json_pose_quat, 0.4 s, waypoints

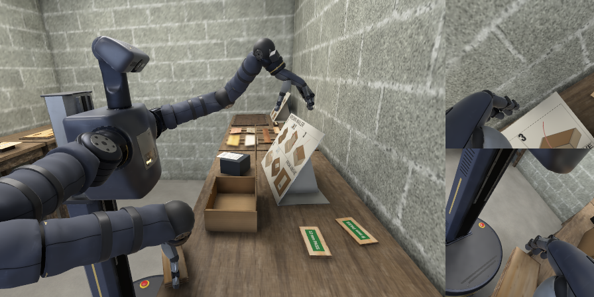R 242 -260 15, -1 1 -100, -34 94 1, 96, tips 15 -29 114, 21 121 115, 4 122 115, -13 123 111, -29 117 92. L 622 106 345, 0 0 -100, -100 0 0, 96, tips 15 12 123, 21 -106 124, 4 -106 125, -13 -107 122, -28 -104 102. Base. Camera 410 -744 475, -5 95 -31, 100 4 -4
{"right": {"position": [0.242, -0.260, 0.015], "rotation": [0.002, 0.170, -0.985, -0.006], "gripper": 0.096, "thumb": [0.015, -0.029, 0.114], "index": [0.021, 0.121, 0.115], "middle": [0.004, 0.122, 0.115], "ring": [-0.013, 0.123, 0.111], "little": [-0.029, 0.117, 0.092]}, "left": {"position": [0.622, 0.106, 0.345], "rotation": [0.001, 0.707, -0.707, 0.000], "gripper": 0.096, "thumb": [0.015, 0.012, 0.123], "index": [0.021, -0.106, 0.124], "middle": [0.004, -0.106, 0.125], "ring": [-0.013, -0.107, 0.122], "little": [-0.028, -0.104, 0.102]}, "base": [0.000, 0.000, 0.000]}

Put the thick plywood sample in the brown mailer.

{"right": {"position": [0.239, -0.261, 0.009], "thumb": [0.015, -0.024, 0.117], "index": [0.021, 0.109, 0.122], "middle": [0.004, 0.115, 0.120], "ring": [-0.013, 0.108, 0.121], "little": [-0.028, 0.106, 0.102]}}
